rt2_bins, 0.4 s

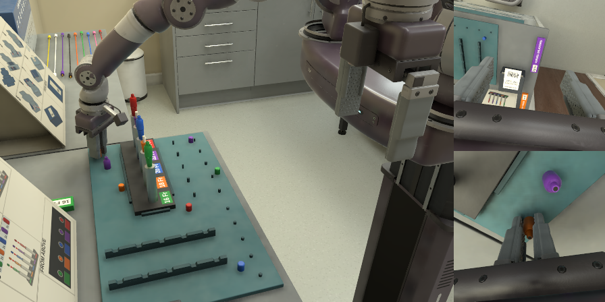R 579 -379 29, 7 -7 -100, 64 77 -1, 16. L 269 274 406, 0 1 -100, 0 100 1, 94. Base. Camera 556 636 644, -26 -80 -54, -95 30 1

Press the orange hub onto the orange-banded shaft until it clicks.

0 118 145 189 128 128 146 255 128 128 128 128 128 128 0 128 128 128
